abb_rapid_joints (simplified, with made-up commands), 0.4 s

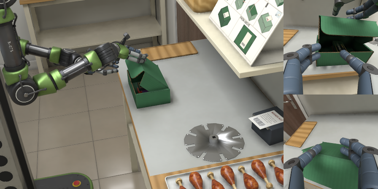R joints -19 -7 109 58 -53 52, 557 28 188, 82 33 -46, 33 -94 -9, 40, tips 0 -29 145, 12 28 146, -12 28 147. L joints -13 -30 103 104 -37 -15, 440 80 115, 98 -16 -15, -16 -99 2, 42, tips 0 29 145, 12 -30 147, -12 -30 147. Torso joints 747. Base. Camera 335 -1548 996, 11 84 -54, 98 -18 -7
T_ROB_R: MoveAbsJ [-18.6,-7.1,108.7,58.1,-53.5,52.0], v10, fine, tool0;
T_ROB_R: g_MoveTo 39.9;
T_ROB_R: Set_thumb [0.0,-28.8,145.4];
T_ROB_R: Set_index [11.5,28.3,146.4];
T_ROB_R: Set_middle [-11.5,28.1,146.7];
T_ROB_L: MoveAbsJ [-13.4,-30.4,102.8,103.8,-37.1,-15.1], v10, fine, tool0;
T_ROB_L: g_MoveTo 41.9;
T_ROB_L: Set_thumb [0.0,29.0,145.0];
T_ROB_L: Set_index [11.5,-29.7,146.6];
T_ROB_L: Set_middle [-11.5,-30.3,146.6];
Set_torso [747.3];
Set_base [0.0,0.0,0.0];

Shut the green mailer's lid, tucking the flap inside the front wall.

T_ROB_R: MoveAbsJ [-18.7,-6.5,108.8,54.7,-57.3,60.3], v50, fine, tool0;
T_ROB_R: g_MoveTo 40.2;
T_ROB_R: Set_thumb [0.0,-29.0,145.7];
T_ROB_R: Set_index [11.5,28.4,146.5];
T_ROB_R: Set_middle [-11.5,28.5,146.5];
T_ROB_L: MoveAbsJ [-13.3,-27.7,102.7,97.4,-53.6,-13.7], v150, fine, tool0;
T_ROB_L: g_MoveTo 40.3;
T_ROB_L: Set_thumb [0.0,29.2,145.1];
T_ROB_L: Set_index [11.5,-28.8,146.6];
T_ROB_L: Set_middle [-11.5,-28.1,146.6];
Set_base [-0.1,0.0,0.0];
